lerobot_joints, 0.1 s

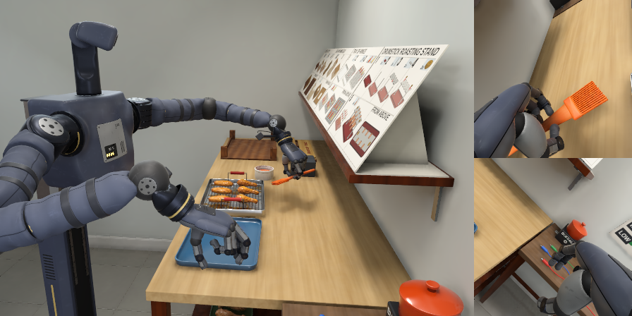R joints 47 63 -34 101 74 -64 1, 585 -335 1067, 13 6 -99, 90 42 14, 54, tips 15 12 124, 23 81 125, 6 82 126, -10 40 66, -22 39 60. L joints 86 62 -93 77 104 -48 -32, 625 388 1003, 5 6 -100, -78 62 0, 7, tips 18 -31 107, 18 -61 108, 6 -45 64, -10 -43 58, -22 -41 52. Torso joints 748. Base. Camera 804 -969 1471, -27 92 -28, 96 29 1
{"right_j1.pos": 47.0, "right_j2.pos": 63.1, "right_j3.pos": -33.9, "right_j4.pos": 100.6, "right_j5.pos": 73.6, "right_j6.pos": -63.6, "right_j7.pos": 0.9, "right_grip.pos": 56, "right_thumb_x.pos": 14.8, "right_thumb_y.pos": 12.0, "right_thumb_z.pos": 124.5, "right_index_x.pos": 23.4, "right_index_y.pos": 80.5, "right_index_z.pos": 124.9, "right_middle_x.pos": 6.4, "right_middle_y.pos": 81.7, "right_middle_z.pos": 125.5, "right_ring_x.pos": -10.0, "right_ring_y.pos": 40.4, "right_ring_z.pos": 65.9, "right_little_x.pos": -21.5, "right_little_y.pos": 38.8, "right_little_z.pos": 59.8, "left_j1.pos": 85.8, "left_j2.pos": 62.5, "left_j3.pos": -92.7, "left_j4.pos": 76.5, "left_j5.pos": 104.4, "left_j6.pos": -48.4, "left_j7.pos": -32.5, "left_grip.pos": 7, "left_thumb_x.pos": 17.5, "left_thumb_y.pos": -31.2, "left_thumb_z.pos": 106.6, "left_index_x.pos": 18.1, "left_index_y.pos": -61.4, "left_index_z.pos": 107.7, "left_middle_x.pos": 6.2, "left_middle_y.pos": -44.6, "left_middle_z.pos": 64.5, "left_ring_x.pos": -10.3, "left_ring_y.pos": -42.7, "left_ring_z.pos": 57.6, "left_little_x.pos": -21.6, "left_little_y.pos": -41.4, "left_little_z.pos": 52.2, "t1.pos": 748.0, "forward.pos": 0.0, "left.pos": 0.0, "turn_left.pos": 0.0}

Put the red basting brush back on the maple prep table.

{"right_j1.pos": 47.0, "right_j2.pos": 63.1, "right_j3.pos": -33.8, "right_j4.pos": 100.6, "right_j5.pos": 73.7, "right_j6.pos": -63.6, "right_j7.pos": 0.9, "right_grip.pos": 56, "right_thumb_x.pos": 14.8, "right_thumb_y.pos": 12.1, "right_thumb_z.pos": 124.5, "right_index_x.pos": 23.4, "right_index_y.pos": 80.7, "right_index_z.pos": 125.0, "right_middle_x.pos": 6.4, "right_middle_y.pos": 81.7, "right_middle_z.pos": 125.5, "right_ring_x.pos": -10.1, "right_ring_y.pos": 40.6, "right_ring_z.pos": 65.6, "right_little_x.pos": -21.3, "right_little_y.pos": 38.7, "right_little_z.pos": 59.8, "left_j1.pos": 83.6, "left_j2.pos": 53.5, "left_j3.pos": -91.2, "left_j4.pos": 58.5, "left_j5.pos": 105.3, "left_j6.pos": -47.9, "left_j7.pos": -29.1, "left_grip.pos": 0, "left_thumb_x.pos": 17.6, "left_thumb_y.pos": -36.3, "left_thumb_z.pos": 103.4, "left_index_x.pos": 18.9, "left_index_y.pos": -56.8, "left_index_z.pos": 106.2, "left_middle_x.pos": 6.2, "left_middle_y.pos": -44.5, "left_middle_z.pos": 64.1, "left_ring_x.pos": -9.8, "left_ring_y.pos": -43.2, "left_ring_z.pos": 56.2, "left_little_x.pos": -21.3, "left_little_y.pos": -41.6, "left_little_z.pos": 51.2, "t1.pos": 748.1, "forward.pos": 0.0, "left.pos": 0.0, "turn_left.pos": 0.0}
